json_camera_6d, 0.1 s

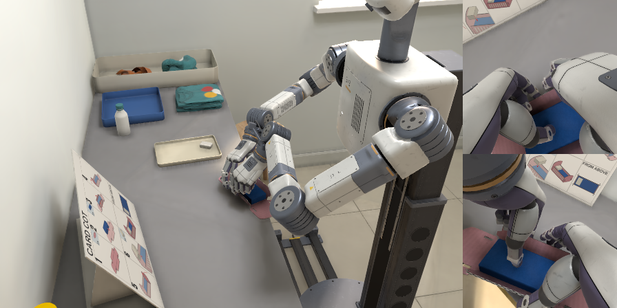R 43 92 1466, 13 97 20, -84 21 -51, 96, tips 16 -9 123, 21 105 124, 4 106 125, -13 107 122, -28 104 102. L 41 113 1431, 1 70 71, 84 -39 38, 28, tips 15 -18 124, 14 -77 125, 6 -43 74, -10 -40 66, -21 -39 59. Base. Camera 917, -2 -84 -55
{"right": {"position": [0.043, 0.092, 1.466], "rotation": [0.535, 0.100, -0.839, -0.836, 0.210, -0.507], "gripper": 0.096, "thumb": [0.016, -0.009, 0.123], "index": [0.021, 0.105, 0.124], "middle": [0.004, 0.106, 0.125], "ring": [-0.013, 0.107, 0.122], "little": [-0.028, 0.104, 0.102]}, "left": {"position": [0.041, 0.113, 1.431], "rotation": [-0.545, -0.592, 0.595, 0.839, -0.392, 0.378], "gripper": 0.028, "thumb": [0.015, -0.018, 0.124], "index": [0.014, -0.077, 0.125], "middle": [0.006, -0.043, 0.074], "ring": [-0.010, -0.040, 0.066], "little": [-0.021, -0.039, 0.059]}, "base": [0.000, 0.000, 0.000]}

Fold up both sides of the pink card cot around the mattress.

{"right": {"position": [0.042, 0.092, 1.466], "rotation": [0.534, 0.099, -0.840, -0.836, 0.210, -0.507], "gripper": 0.096, "thumb": [0.016, -0.007, 0.124], "index": [0.021, 0.106, 0.125], "middle": [0.004, 0.106, 0.125], "ring": [-0.013, 0.107, 0.121], "little": [-0.028, 0.105, 0.102]}, "left": {"position": [0.041, 0.119, 1.435], "rotation": [-0.547, -0.588, 0.596, 0.837, -0.387, 0.386], "gripper": 0.012, "thumb": [0.018, -0.021, 0.125], "index": [0.015, -0.074, 0.125], "middle": [0.006, -0.043, 0.075], "ring": [-0.010, -0.040, 0.066], "little": [-0.021, -0.039, 0.059]}, "base": [0.000, 0.000, 0.000]}
